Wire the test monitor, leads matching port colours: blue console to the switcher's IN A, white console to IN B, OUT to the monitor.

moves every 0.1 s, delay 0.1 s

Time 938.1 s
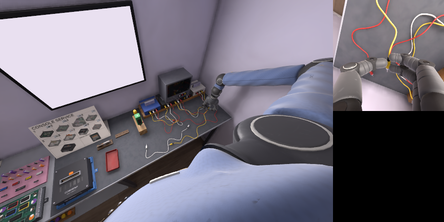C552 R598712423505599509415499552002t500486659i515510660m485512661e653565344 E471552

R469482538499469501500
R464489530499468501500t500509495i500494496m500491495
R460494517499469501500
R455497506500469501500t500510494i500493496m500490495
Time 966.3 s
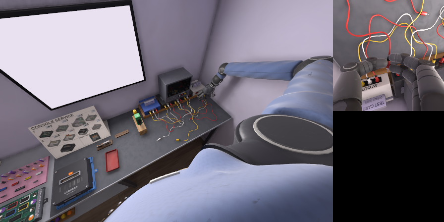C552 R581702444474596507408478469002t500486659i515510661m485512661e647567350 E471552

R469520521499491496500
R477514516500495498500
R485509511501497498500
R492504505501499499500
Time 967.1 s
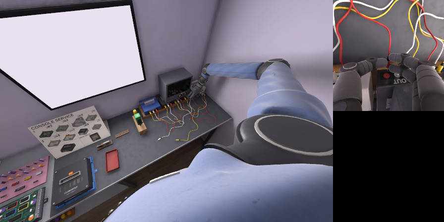C552 R565714455479598501413482453002t500486659i515510661m485512661e628577367 E471552

R500498499
R501497498
R501497498
hold
hold
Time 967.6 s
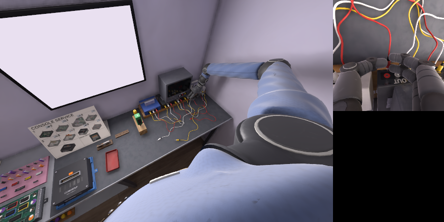C552 R566714455479598501413482453002t500486659i515510661m485512661e628577366 E471552

R499498501
R497497503499500499500
R496497504
R496497504499501499500
R497498504
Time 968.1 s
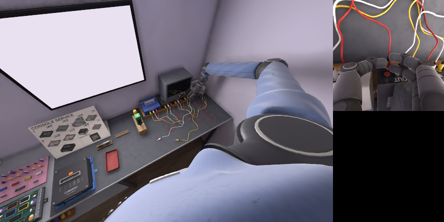C552 R565713457480598500413482453002t500486659i515510661m485512661e626578368 E471552

R497499504
R497500504
R497499504
R496497505
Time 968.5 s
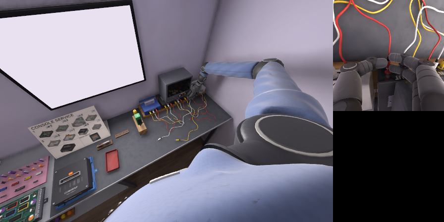C552 R564714459481598499413482454002t500486659i515510661m485512661e623579370 E471552

R495497508
R494497509
R495497509
R496497508
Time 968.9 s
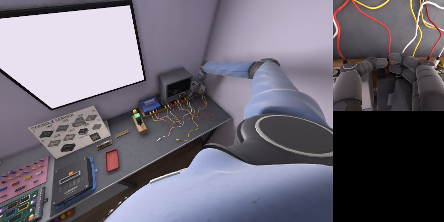C552 R563714461481598499413482454002t500486659i515510661m485512661e620579372 E471552

R497497505
Ri500486490m500483490
hold
R497497504
R499497500
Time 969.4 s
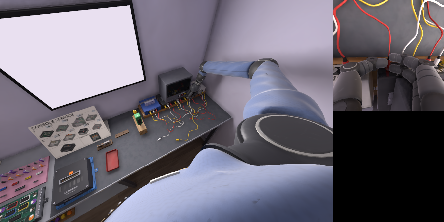C552 R562714462481598499413483453002t500487659i515510661m485513661e619580373 E471552

R501497496
R501497495
hold
hold
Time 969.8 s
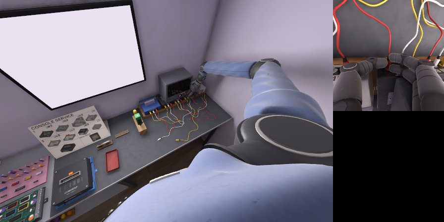C552 R563714461480598500413483454002t500486659i515510661m485512661e621579371 E471552

R500497497501500500500t500509494i500493495m500491495
Rt500500499i500499500m500499500
Rt500498500i500502500m500501500
R500497498499501500500t500497500i500503500m500503500
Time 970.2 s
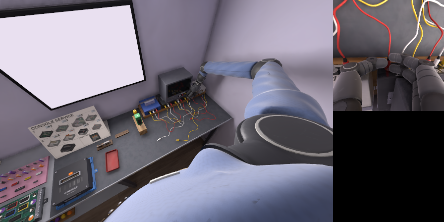C552 R563714461480598501413483453002t500486659i515510661m485512661e622579370 E471552

Rt500496500i500505500m500505500
Rt500494500i500509500m500507500
Rm500505499
Rt500498500i500505499m500502499
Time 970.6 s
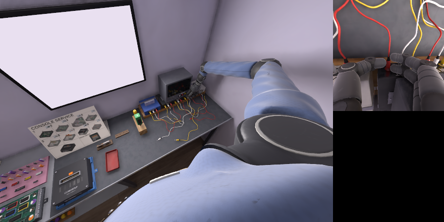C552 R563713461480598500413482454011t500482659i515514661m485517661e622579371 E471552

R500497498i500501499
R501491497
R503484495500499499500
R505479484500497499500
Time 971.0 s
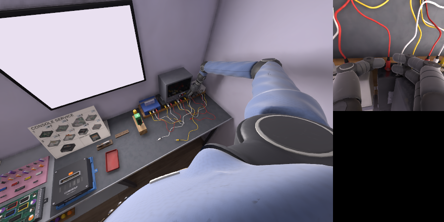C552 R563712461480598500413483454017t500480659i515519660m485519660e622578370 E471552

R506478471500495500500e522485486
R505481455501492500500e530484480
R499487443502489499500e531487477
R491493436502487499500
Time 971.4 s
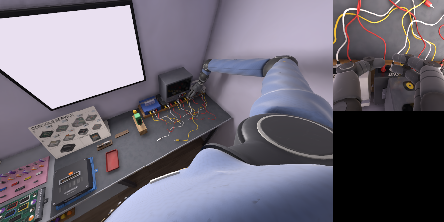C552 R565704449481598500416484448016t500480659i515519660m485519660e633572363 E471552

R482498436501486499500
R476502437501486499500
R472504438501486499500
R471504439501486499500
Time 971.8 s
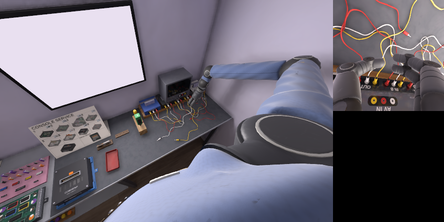C552 R558703423484599500428489431016t500480659i515519660m485519660e643568355 E471552

R471503438501486499500
R472503438501486499500e500501500
R471503439502486499500
R470503440502486499500
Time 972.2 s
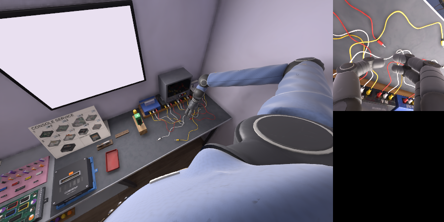C552 R546706396486599500444492418016t500480659i515519660m485519660e645569353 E471552

R471504439501486499500
R471504438501485499500
R472505439501486499500
R472508440502486499500e481518513
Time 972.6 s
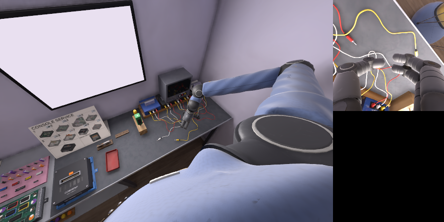C552 R533708370488599501463496407016t500480659i515519660m485519660e641574357 E471552

R473513445502486499500e477521515
R480523459501488499500
R489532475501490499500
R495530488501493500500
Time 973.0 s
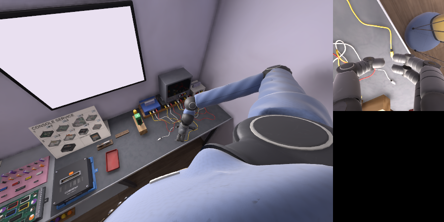C552 R523715348490599501482499402016t500480659i515519660m485519660e631585363 E471552

R499521495500496500500
R501510499
R500502499
hold
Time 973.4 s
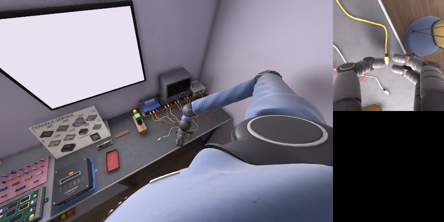C552 R521725345490600501489500401016t500480659i515519660m485519660e627591363 E471552

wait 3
R499499499
hold
R499499499
hold
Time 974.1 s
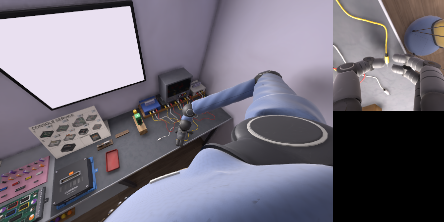C552 R521725345490600501489500401016t500480659i515519660m485519660e627591363 E471552

hold
R500500500500497500500
R501502501500493500500
R501504501501492501500
R501504501501493501500
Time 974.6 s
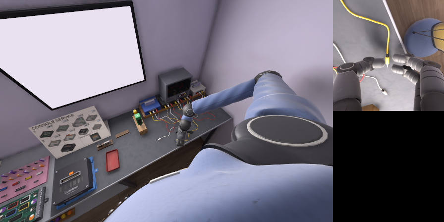C552 R521726346490599501496500400016t500480659i515519660m485519660e627591363 E471552

R501504500500496500500
R500506499
R499506499
R499505499
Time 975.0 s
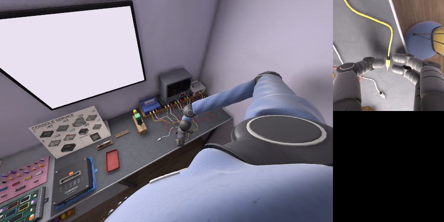C552 R522729347490599500501500400016t500480659i515519660m485519660e627592363 E471552

R500504499
R500503498
hold
R499499499
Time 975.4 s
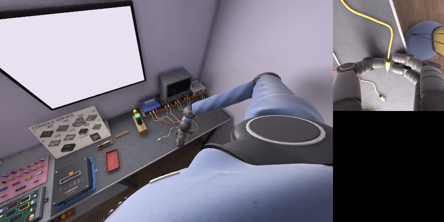C552 R522731346490599500500500400016t500480659i515518660m485519660e627593363 E471552

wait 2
R499497499t500505500i500497501m500495500
R499496499500501500500i500496501e502495501
R499497499500502500500t500505500i500495500m500495500
Rt500504500i500495500m500494500
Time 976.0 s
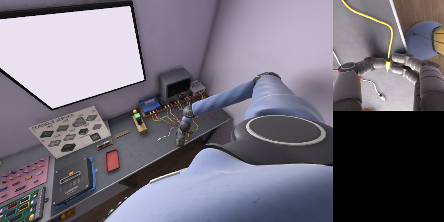C552 R522730347489599500500500400010t500483659i515516660m485516661e627592363 E471552

R500499498500501500500t500504500i500495500m500494500
R500499498500502500500t500504500i500495500m500494500
Rt500499500i500495500m500500499
Rt500506495i500496497m500493495
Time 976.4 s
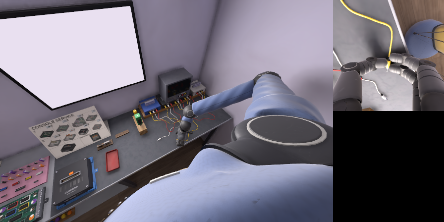C552 R522730347489599500497500400003t500486660i515511660m485512662e627592363 E471552

Rt500512491i500491494m500489493
Rt500518488i500488491m500484491
hold
R500497499i500487491
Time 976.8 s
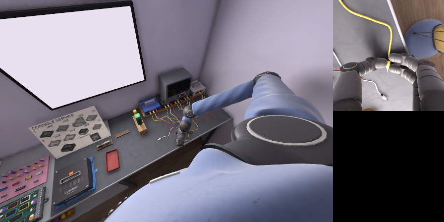C552 R522730347489599500497500400002t500486659i515510660m485512661e627592363 E471552

R500491500m500483490
R500482501
R500472502500501500500
R502462504500502500500
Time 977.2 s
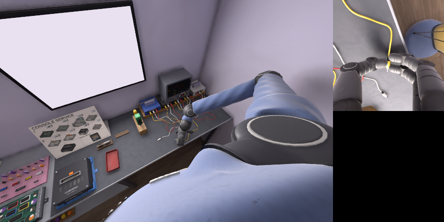C552 R522727347489599500497500400002t500486659i515510660m485512661e628590363 E471552

R504452507500503500500
R511447512500504499500e520469493
R522448519500506499500e527462486
R533457527500507499500
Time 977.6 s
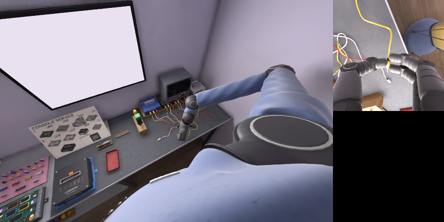C552 R525707351489599501493500400002t500486659i515510660m485512661e635580361 E471552

R542468532500507499500
R548477534499508499500
R550481535499508500500
R550481537500508500500
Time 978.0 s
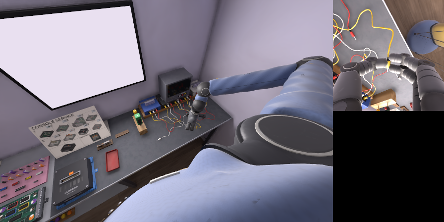C552 R542693364490599502482500402002t500486659i515510660m485512661e650565348 E471552

R549481535501508499500
R549481536501508499500
R548480536500508499500
R547479536500509499500
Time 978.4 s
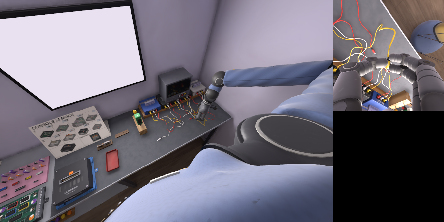C552 R564685381490599503470500405002t500486659i515510660m485512661e662556333 E471552

R545477537500510499500
R546476537500510499500
R545475537501509499500
R544474538501509499500e506497491
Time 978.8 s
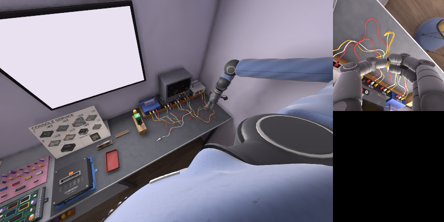C552 R585676397491600503457499410002t500486659i515510660m485512661e667550325 E471552

R544474538500510499500e503500496
R533480540500512499500e497503507
R510491542501515499500
R482505537501515498500
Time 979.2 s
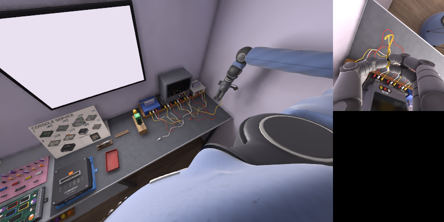C552 R603665415491600505443499418002t500486659i515510660m485512661e667549323 E471552

R458517525500513498500
R444524514501511498500
R439526509501510499500e471514540
R440526508501510500500e467514541
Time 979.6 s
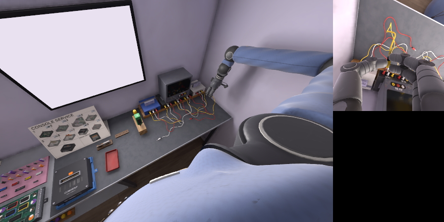C552 R589672427494600506428500431002t500486659i515510660m485512661e658556338 E471552

R441524510501510500500e465518539
R444527511500510500500e462523538
R447528517500510500500e460521537
R456527522501508500500
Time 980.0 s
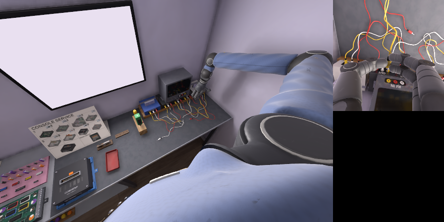C552 R564684432495600506418500442002t500486659i515510660m485512661e643564355 E471552

R470523527501506500500
R485518525501504500500
R493512521501503500500
R498506513
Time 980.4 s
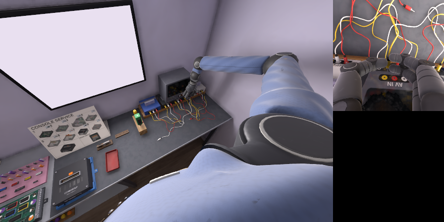C552 R551695443496600507413500451002t500486659i515510660m485512661e629570367 E471552

R500502505
hold
hold
hold
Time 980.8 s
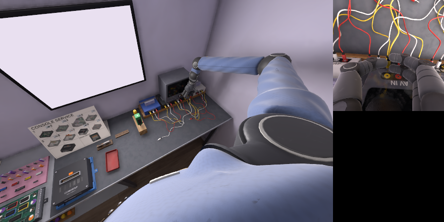C552 R550698447496600507412500452002t500486659i515510660m485512661e626572369 E471552

hold
R499497501501501500500
R498496502
R497496503502501501500
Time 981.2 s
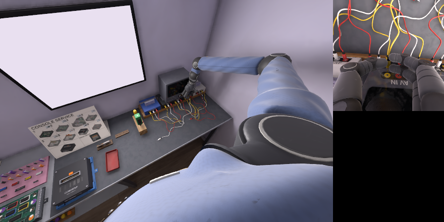C552 R550697448496600508412501453002t500486659i515510660m485512661e626572369 E471552

R496497503
R497498503
R497499504
R496500504
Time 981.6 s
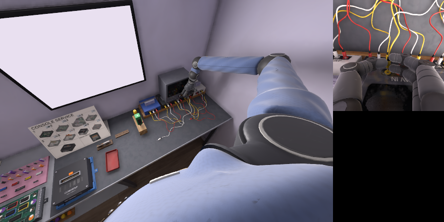C552 R549697450496599509412501453002t500486659i515510660m485512661e626572369 E471552

R496499503
R496497505
R496497507
R495497509
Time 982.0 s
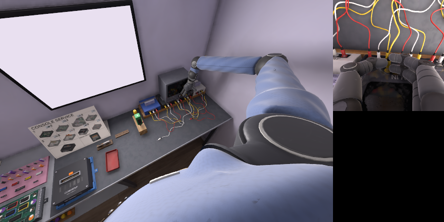C552 R547697452496599509412500453002t500486659i515510660m485512661e624573371 E471552

R495496509
R495497507
R496497505
hold
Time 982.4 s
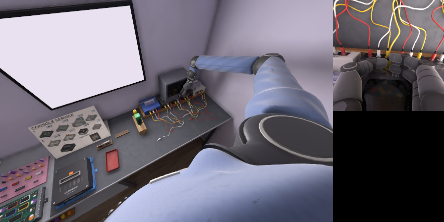C552 R547697454496599509412500453002t500486659i515510660m485512661e621573373 E471552

hold
R499497500
R501497496
R501497495
hold
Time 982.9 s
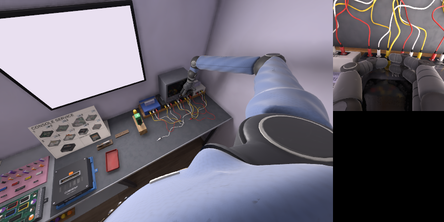C552 R547697453495599510412501453002t500486659i515510660m485512661e623573371 E471552

hold
Rt500514491i500490494m500487493
R500497497501500501500t500505497i500496498m500495498
Rt500499500i500501500m500501500
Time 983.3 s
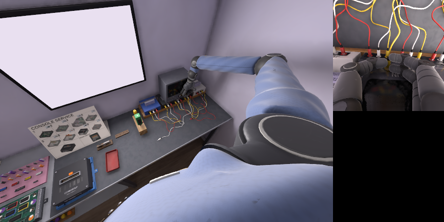C552 R547697453495599510412501453002t500486659i515510660m485512661e623573371 E471552

R501496497499500500500t500498500i500502500m500502500
Rt500496500i500504500m500504500
Rt500494500i500507500m500506500
Ri500507500m500506499
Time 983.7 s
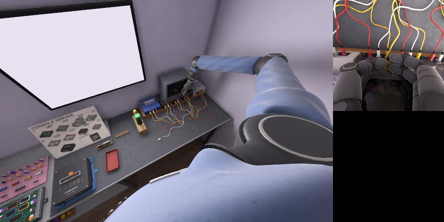C552 R547696453495599509412500453006t500484659i515512660m485514662e624573371 E471552

Rm500503499
hold
hold
R500492497
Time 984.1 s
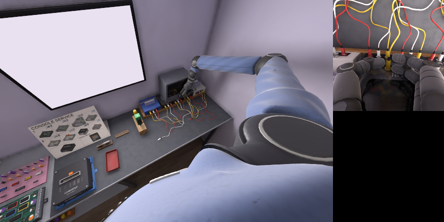C552 R547697453495599509412500453016t500480659i515518660m485519661e624573371 E471552

R501485495
R505479487500498499500
R510478476501494499500
R515482462501489499500e530485479
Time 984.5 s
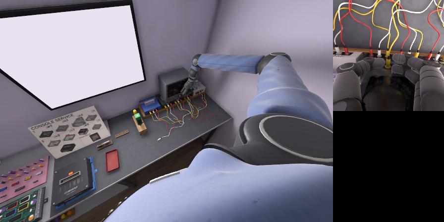C552 R548692450495599509412500452016t500480659i515518660m485519661e626571369 E471552

R519490452501484499500
R516503450502477499500
R511516451502472499500
R506524459502470499500
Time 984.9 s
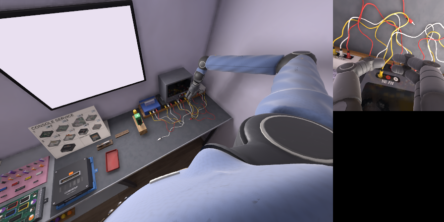C552 R555688432494599512427504432016t500480659i515518660m485519661e640565358 E471552

R503527463503469499500
R503527464503470499500
R503527464503470499500
R503529465503471499500
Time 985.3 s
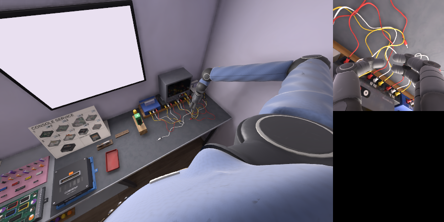C552 R557700416491599513464509407016t500480659i515518660m485519661e647566351 E471552

R503533467503472499500
R502535477503477499500e501507498
R501535485502483500500e494509504
R500529493501490500500
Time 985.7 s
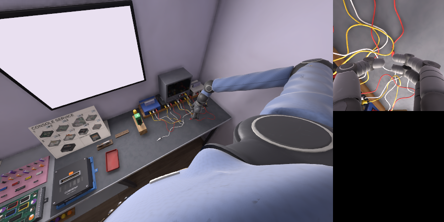C552 R558715403489599513504514401016t500480659i515518660m485519661e649569349 E471552

R500520497501495500500
R500509499
R500501499
R500498498500500500500
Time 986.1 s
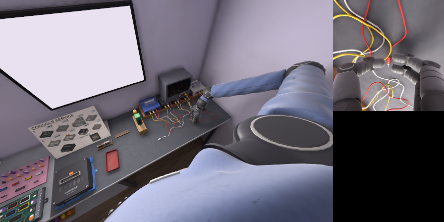C552 R558725402488598513515515402016t500480659i515518660m485519661e647572350 E471552

hold
R499499499
R499502500
R499506500
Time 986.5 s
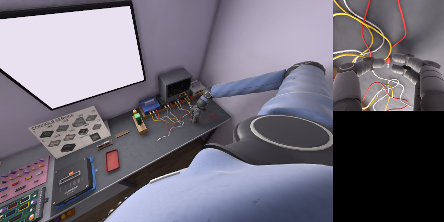C552 R558725402488598513515515402016t500480659i515518660m485519661e647572351 E471552

R499508499
R499507499
R500505499500500500500
R500504499
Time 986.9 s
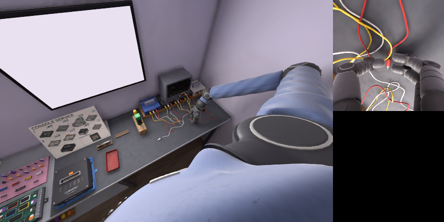C552 R558729402488598513515514402016t500480659i515518660m485519661e645574352 E471552

R500502499t500500499
hold
hold
hold
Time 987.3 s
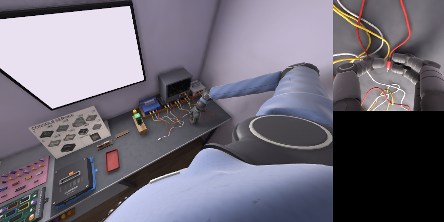C552 R558730402488598512515514402016t500480658i515518660m485519661e645575352 E471552

hold
Ri500501500
R500499498500501500500t500505500i500495500m500494499
R499498497
R499498496500501500500
